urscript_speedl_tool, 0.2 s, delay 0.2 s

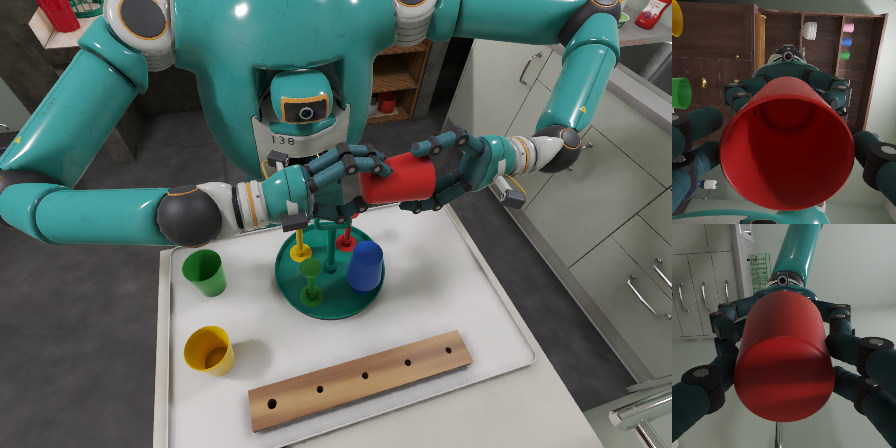R 64 318 309, 96 1 29, 2 -100 -1, 49, tips 0 -34 145, 12 32 146, -12 32 146. L 122 320 326, -96 0 -29, -1 -100 1, 76, tips 0 49 146, 12 -44 147, -12 -44 147. Base. Camera 628, 3 80 60, 100 -4 0

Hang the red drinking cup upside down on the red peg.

speedl(in_tool([0.044, -0.030, -0.003, 0.60, 0.03, 0.01]), a=5) # right
rq_move(185) # right
set_thumb([0.000, 0.000, 0.000]) # right
set_index([0.000, 0.000, 0.000]) # right
set_middle([0.000, 0.000, 0.000]) # right
speedl(in_tool([0.004, 0.000, -0.101, 0.00, 0.00, 0.00]), a=5) # left
rq_move(75) # left
set_thumb([0.000, 0.000, 0.000]) # left
set_index([0.000, 0.000, 0.000]) # left
set_middle([0.000, 0.000, 0.000]) # left
set_base([0.000, 0.000, 0.00])
